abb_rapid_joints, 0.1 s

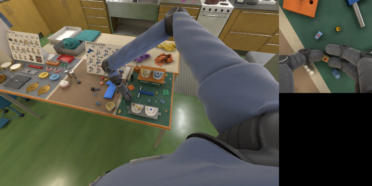R joints 91 19 -123 99 -70 -6 -37, 704 -118 5, 0 -21 -98, -89 -44 9, 7, tips 0 -17 159, 15 9 159, -15 16 160. Torso joints 810. Base. Head -20 52. Camera 129 -30 798, 58 -21 -79, -34 -94 0
MoveAbsJ [91.4,19.1,-123.0,98.9,-69.8,-6.4,-37.4], vmax, fine, tool0;
g_MoveTo 6.7;
Set_thumb [0.0,-16.7,158.6];
Set_index [15.2,9.4,159.4];
Set_middle [-15.2,15.6,160.1];
Set_torso [810.1];
Set_base [0.0,0.0,0.0];
Set_head [-20.0,51.9];

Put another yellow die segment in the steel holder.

MoveAbsJ [92.0,19.4,-122.9,100.0,-70.1,-6.8,-37.2], vmax, fine, tool0;
g_MoveTo 3.8;
Set_thumb [0.0,-15.2,157.5];
Set_index [15.2,10.1,159.3];
Set_middle [-15.2,12.9,159.2];
Set_base [0.0,0.1,0.0];
